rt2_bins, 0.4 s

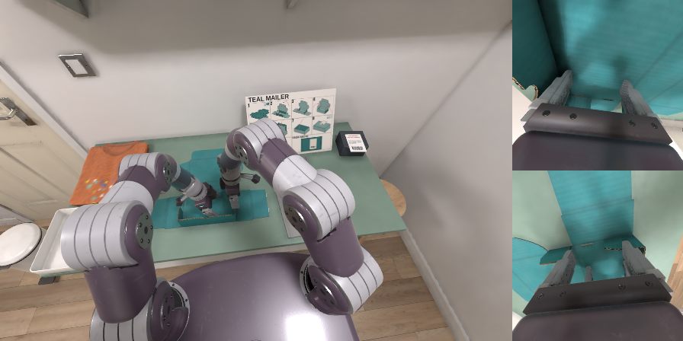R 443 0 73, -1 0 -100, -100 8 1, 86. L 437 83 19, -3 -36 -93, 100 -7 0, 88. Base. Head -10 54. Camera 9 -13 839, 57 -10 -81, -17 -98 0

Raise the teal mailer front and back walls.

0 128 129 133 128 128 128 21 128 128 128 128 128 128 16 128 128 128 128 128
